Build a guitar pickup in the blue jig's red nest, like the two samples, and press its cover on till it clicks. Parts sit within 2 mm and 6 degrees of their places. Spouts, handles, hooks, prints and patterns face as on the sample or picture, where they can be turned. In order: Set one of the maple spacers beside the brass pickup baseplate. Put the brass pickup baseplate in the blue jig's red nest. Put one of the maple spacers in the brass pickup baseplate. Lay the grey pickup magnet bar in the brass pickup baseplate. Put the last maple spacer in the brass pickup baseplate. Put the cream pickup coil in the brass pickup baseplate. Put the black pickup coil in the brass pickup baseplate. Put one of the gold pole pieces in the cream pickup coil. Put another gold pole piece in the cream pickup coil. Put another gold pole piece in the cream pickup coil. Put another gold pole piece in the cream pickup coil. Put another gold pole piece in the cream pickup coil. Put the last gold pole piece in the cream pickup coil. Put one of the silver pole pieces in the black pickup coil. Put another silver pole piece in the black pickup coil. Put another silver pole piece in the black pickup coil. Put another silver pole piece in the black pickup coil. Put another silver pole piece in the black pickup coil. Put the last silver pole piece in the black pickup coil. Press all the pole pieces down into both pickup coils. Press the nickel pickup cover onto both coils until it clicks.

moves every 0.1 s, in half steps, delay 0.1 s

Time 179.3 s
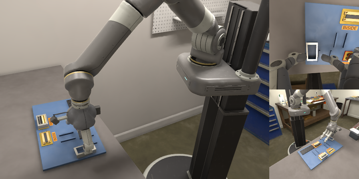C530 R459658420498600504455496589042t500466658i530625657m500532660r470625657e526522451

hold
hold
hold
R500508500
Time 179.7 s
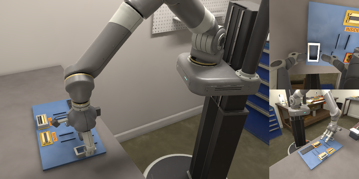C530 R460658420499600504454496589042t500466658i530625657m500532660r470625657e525523451

R500516500
R500520500500498500500
R500516500
R500512500
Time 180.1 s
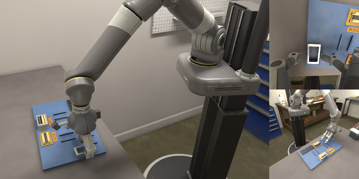C530 R460662420499600504454496589042t500466658i530625657m500532660r470625657e524525450

R500508500
hold
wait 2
Rt500506500m500495500
hold
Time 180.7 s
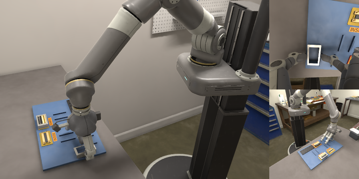C530 R460663420499600503454496589042t500466658i530625657m500532660r470625657e524525450

Rm500495500
Rt500503500m500495500
Rt500498500m500499500
Rt500500499i500499501m500496498r500498501
Rt500501498i500496504m500495497r500495504
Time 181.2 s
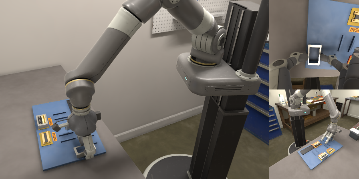C530 R460663420499600503454496589033t500470658i530625657m500527660r470625657e524525450

Rt500503499i500494505m500494498r500494505
R500498500t500504499i500493506r500492506
R500490500t500505499i500492506m500493498r500492506
R500482500i500492506m500492497r500492506
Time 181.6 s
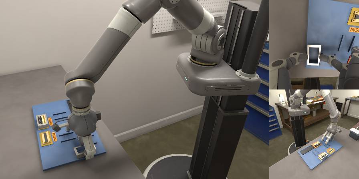C530 R460663420499600503454496589033t500470658i530618663m500526660r470616664e524525450

R500474502t500506498i500493505r500492505
R499472504500504500500i500492505m500491497r500492505
R496478511500512500500i500493505r500492505
R493488524500524500500i500493504r500492505
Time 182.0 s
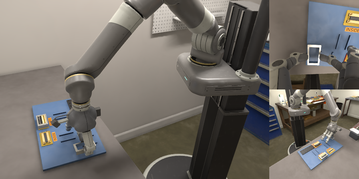C530 R459657420498600503456496590033t500470658i530608670m500526661r470607670e526522452

R488492538500540500500i500496502m500491496r500492504
R485494551500554500500i500499500r500494503
R481494560500564500500i500497501r500495502
R481496566500568500500i500496502r500496502
